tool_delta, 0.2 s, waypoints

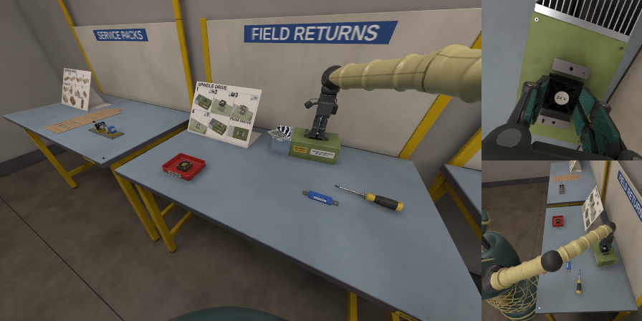R 361 359 721, -1 100 0, 37 0 93, 49. Base. Camera 477, 0 59 81, 100 0 0

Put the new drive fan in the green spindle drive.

R500500500500500500516 B500500500
